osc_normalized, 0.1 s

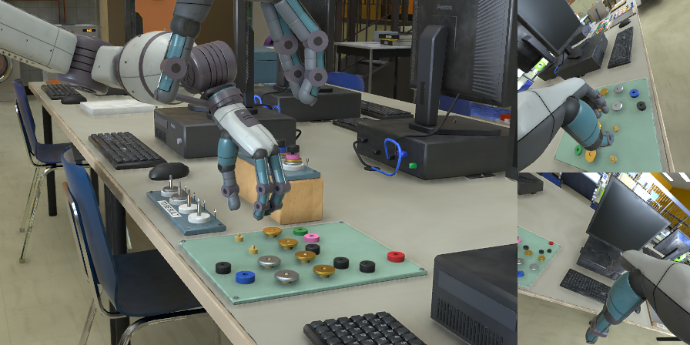R 585 -420 341, 0 0 -100, 100 0 0, 119, tips 21 -14 152, 30 130 154, 6 130 155. L 681 21 88, 0 1 -100, -64 77 1, 42, tips 22 -27 154, 34 -89 155, 9 -88 154. Base. Camera 459 -1159 428, 19 95 -23, 98 -20 1

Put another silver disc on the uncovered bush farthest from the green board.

[0.000, 0.000, 0.000, 0.000, 0.000, 0.000, -1.00, 0.000, 0.000, 0.000, 0.000, 0.000, 0.000, 0.000, 0.000, 0.000, 0.036, -0.125, -0.036, -0.010, 0.007, 0.015, 0.29, 0.000, 0.000, 0.000, 0.000, 0.000, 0.000, 0.000, 0.000, 0.000, 0.000, 0.000, 0.000]
